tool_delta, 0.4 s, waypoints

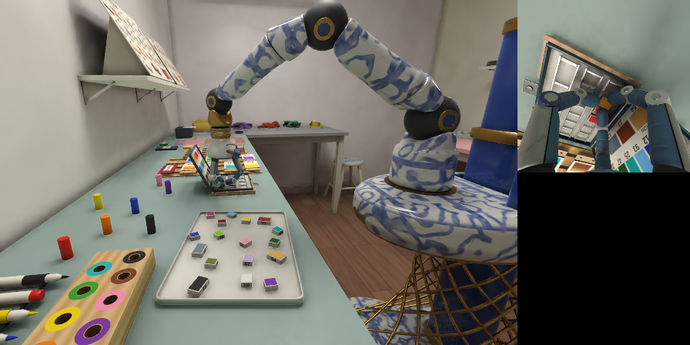R -113 258 728, 0 100 0, -100 0 -9, 15, tips 0 -14 131, 15 6 133, -15 6 132. Base. Camera 277, 0 29 96, 100 0 0

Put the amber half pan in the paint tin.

R500500500500500498508t500495502i502504500m498503501 B500500500
